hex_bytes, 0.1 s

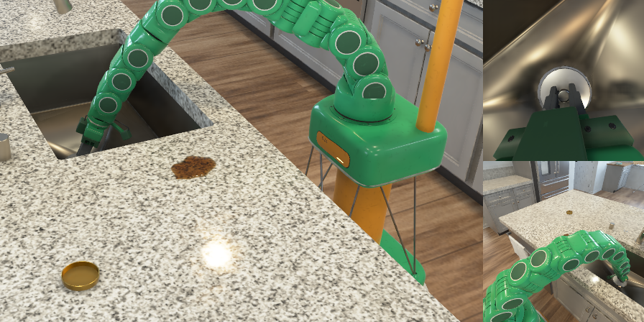R -401 1161 1774, -41 91 -2, -5 0 100, 22. Camera 1856, 3 54 84, 100 -5 0

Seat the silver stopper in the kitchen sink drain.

8008008008008008007C0
